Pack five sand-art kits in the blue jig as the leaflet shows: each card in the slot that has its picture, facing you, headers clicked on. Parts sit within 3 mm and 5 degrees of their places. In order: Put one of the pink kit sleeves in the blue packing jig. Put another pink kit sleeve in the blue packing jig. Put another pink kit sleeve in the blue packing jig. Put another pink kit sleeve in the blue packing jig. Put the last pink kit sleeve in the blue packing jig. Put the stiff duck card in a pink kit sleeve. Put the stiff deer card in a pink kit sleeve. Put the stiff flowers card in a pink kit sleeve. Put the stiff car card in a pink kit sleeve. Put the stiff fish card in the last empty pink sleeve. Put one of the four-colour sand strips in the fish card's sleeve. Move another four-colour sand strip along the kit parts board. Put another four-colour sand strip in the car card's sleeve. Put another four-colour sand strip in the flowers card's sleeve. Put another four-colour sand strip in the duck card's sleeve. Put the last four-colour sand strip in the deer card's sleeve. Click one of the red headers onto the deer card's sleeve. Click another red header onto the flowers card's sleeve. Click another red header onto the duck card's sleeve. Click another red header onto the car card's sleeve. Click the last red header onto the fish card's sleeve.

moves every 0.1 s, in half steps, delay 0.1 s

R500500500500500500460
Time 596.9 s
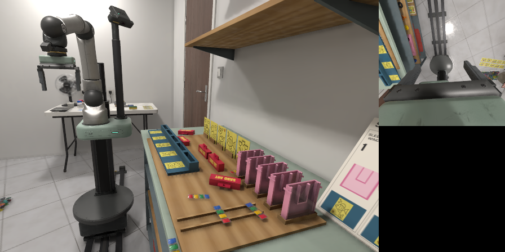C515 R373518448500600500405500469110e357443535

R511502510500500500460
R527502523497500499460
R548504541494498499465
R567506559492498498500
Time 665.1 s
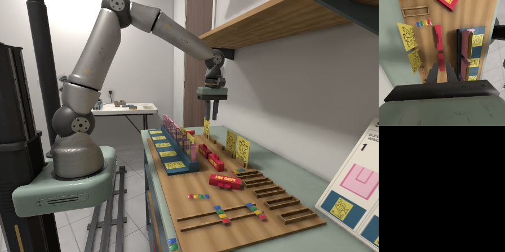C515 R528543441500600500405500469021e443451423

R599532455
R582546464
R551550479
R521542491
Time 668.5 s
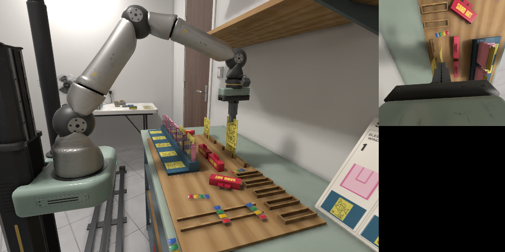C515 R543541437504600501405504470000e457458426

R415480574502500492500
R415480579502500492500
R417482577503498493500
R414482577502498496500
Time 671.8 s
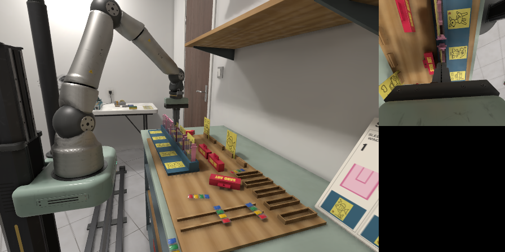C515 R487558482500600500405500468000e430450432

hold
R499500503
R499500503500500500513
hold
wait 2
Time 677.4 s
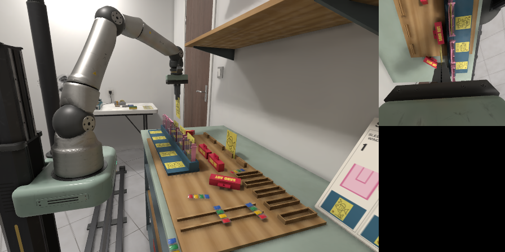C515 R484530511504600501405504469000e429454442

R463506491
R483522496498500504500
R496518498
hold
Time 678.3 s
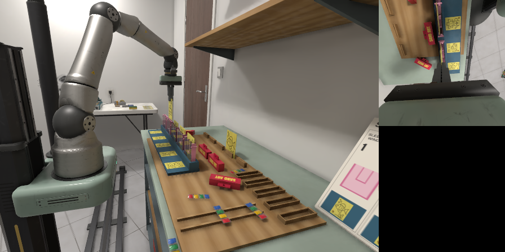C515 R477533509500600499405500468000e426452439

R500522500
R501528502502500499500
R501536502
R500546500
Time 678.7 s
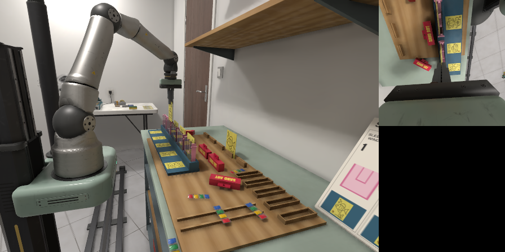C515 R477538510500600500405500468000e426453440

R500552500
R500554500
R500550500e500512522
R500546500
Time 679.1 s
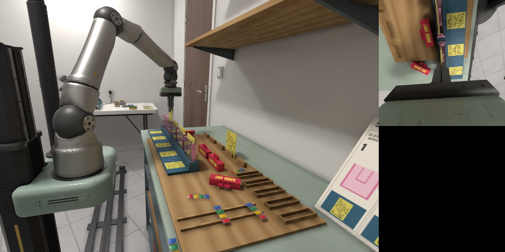C515 R477549510500600500405500468000e427455443

R500538500
R502528499
R500514500
hold
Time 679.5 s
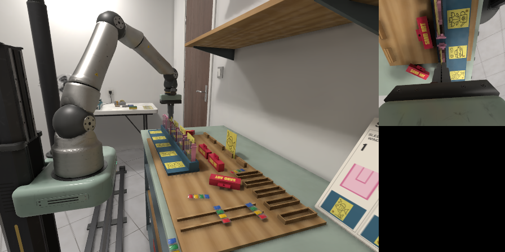C515 R477558510500600500405500468000e428457447

hold
hold
R500500500500500500513
hold
hold
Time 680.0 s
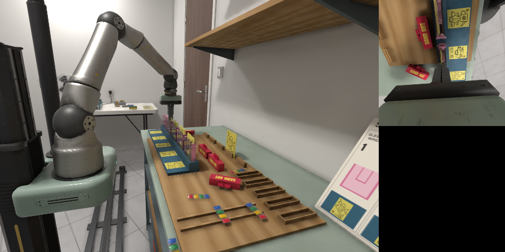C515 R477558510500600500405500468005e428457447

hold
R500488500
R500464500
R509448492
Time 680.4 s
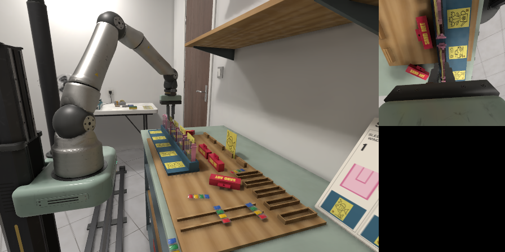C515 R477557510500600500405500468014e428457447

R525446479
R546458461
R567474442
R583490430500500500507
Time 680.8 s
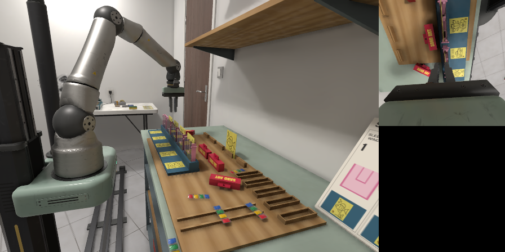C515 R483547505501600500405500468014e428454441

R592500422
R596506419
R597508418498502501500
R597508418
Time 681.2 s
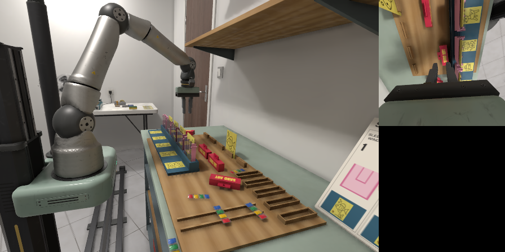C515 R503546488500600500405500468021e436453437

R596506417
R594508418
R594508420
R588512426
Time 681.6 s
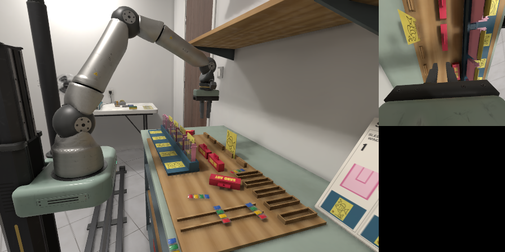C515 R524547469500600499405500469021e447457435

R578520433
R558526450
R534532471
R514526489
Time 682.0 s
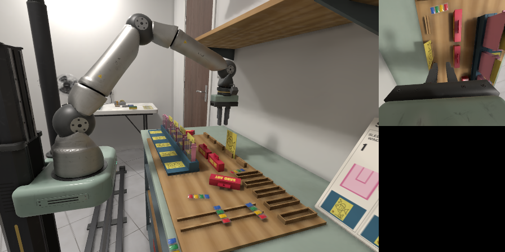C515 R541552455500600499405499469021e459462434

hold
R500502500
hold
hold
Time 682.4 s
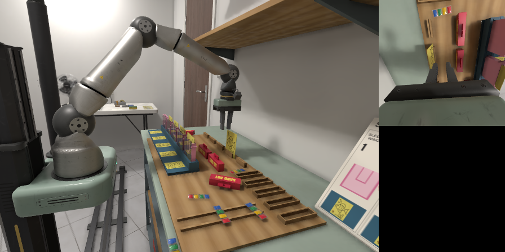C515 R543555453500600499405500469021e461464434

R520500506500502500500
R539504513
R539516513502502499500
R527524509
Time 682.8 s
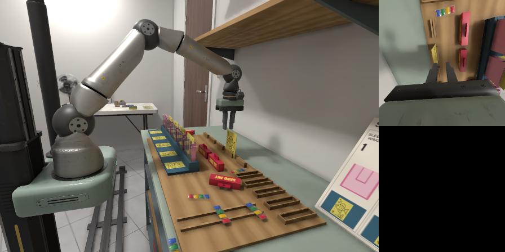C515 R547555455500600499405500470021e464466436

R516530506
R507534503
R500520500
hold
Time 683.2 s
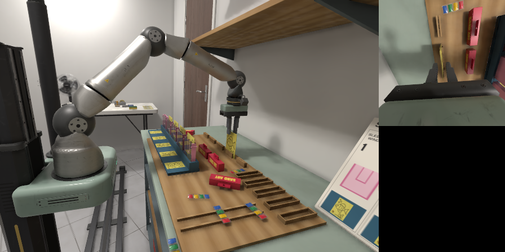C515 R551562456500600500405500470021e468471437

hold
R500500500500500500480
hold
hold
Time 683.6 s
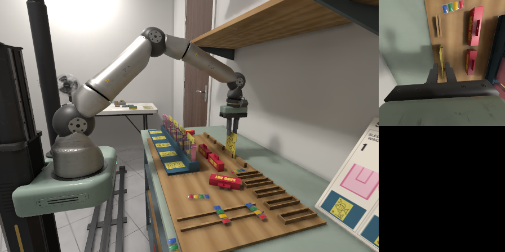C515 R551562456501600500405501470001e469471437

hold
hold
hold
R500478500
R499454498
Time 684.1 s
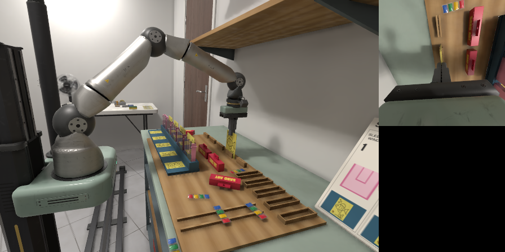C515 R551562456500600500405500470000e469471437

R494436499
R489430498
R474438493
R461456494
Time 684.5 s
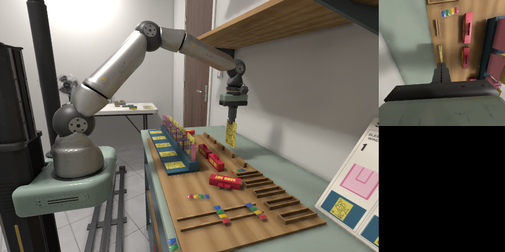C515 R548547455501600500405501470000e463465434

R448472515501500497500
R438480540
R427482564501500494500
R423484580503500493500
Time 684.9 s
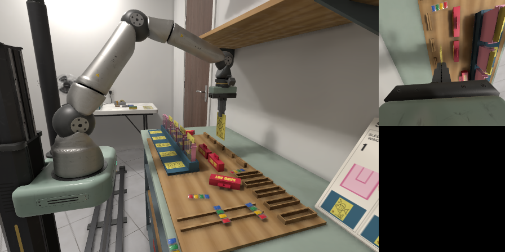C515 R537542461503600501405503470000e454459433

R423486590503498493500
R426488593501498494500
R426486593501500494500
R426486593503500493500
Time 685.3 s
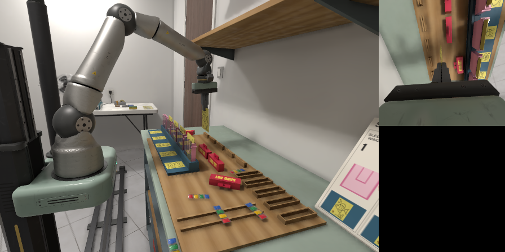C515 R520539481508600502405508470000e442454435

R426486593503500493500e456496521
R425486591501498494500
R424486589
R423484588
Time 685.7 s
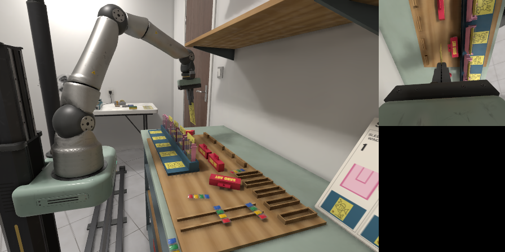C515 R503535502513599504406513469000e433453439

R419482588499500503500
R418482586499500506500
R417482582499500510500
R415482579496498512500
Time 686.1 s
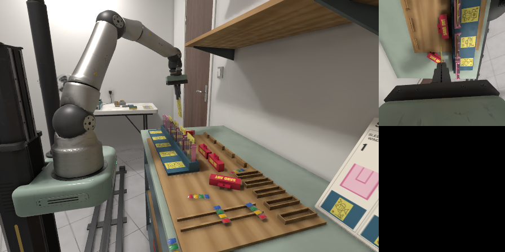C515 R483531523509600503405509469000e427457448

R422488571496498512500
R435500558498500511500
R461512535498500508500
R480522517
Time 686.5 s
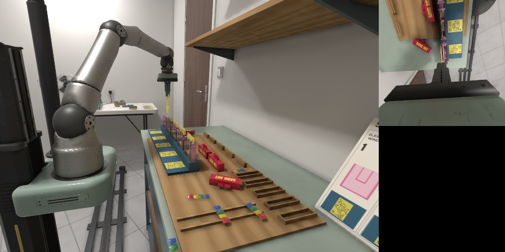C515 R469530535501600500405501468000e426462455

R493518507
hold
hold
hold
R502502499
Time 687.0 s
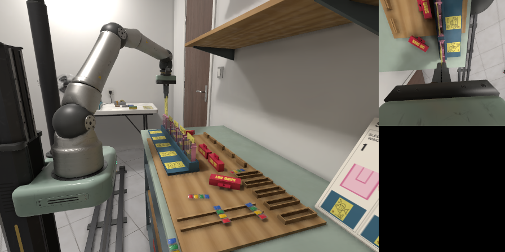C515 R468533537500600500405500468000e426464457

R502504499
R500510500
R500518500
R500524500
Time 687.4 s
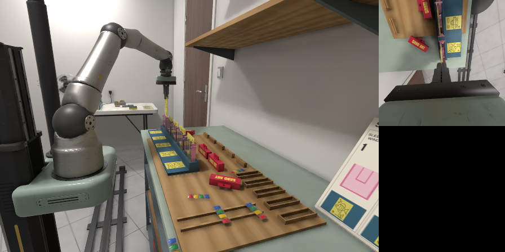C515 R468534537500600500405500468000e426464457

R500526500
R500536500
R501546502
R500552500
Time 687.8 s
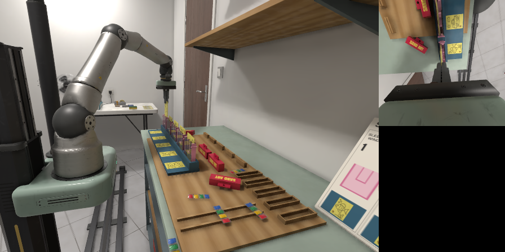C515 R468542537500600500405500468000e426464458

R500554500
R500552500
R500548500
R500538500
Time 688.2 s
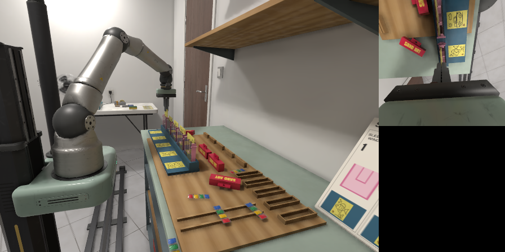C515 R468553537500600500405500468000e426467461

R500526500501500502500
R500514500
hold
hold
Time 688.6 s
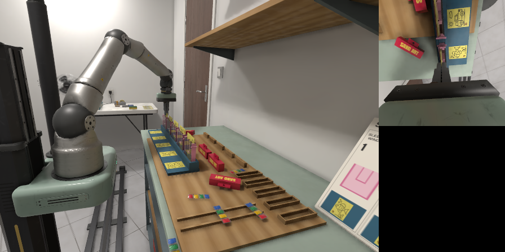C515 R468558537500600500405500468000e427468462

hold
R502500499500500500513
hold
hold
hold
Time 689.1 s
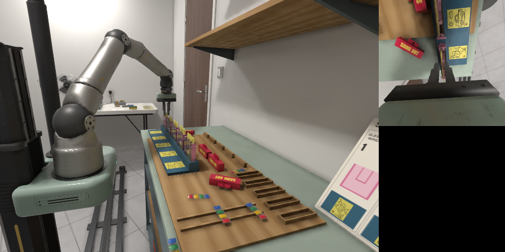C515 R468558537500600500405500468014e427468462

R500488500
R500466500
R505452492500496500500
R514452481500492500500
